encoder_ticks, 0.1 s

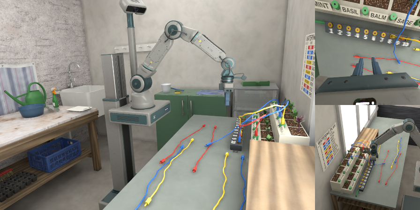R joints 2 33 12 98 -8 50 -1, 581 67 185, 0 1 -100, 26 -97 -1, 24. Torso joints 520. Base. Camera 718 -1151 472, -42 88 -23, 91 42 -6
2067,2427,2185,3166,1955,2611,2034,24,520,0,0,2048

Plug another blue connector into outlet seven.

2124,2465,2198,3119,1921,2714,1942,24,520,0,0,2048
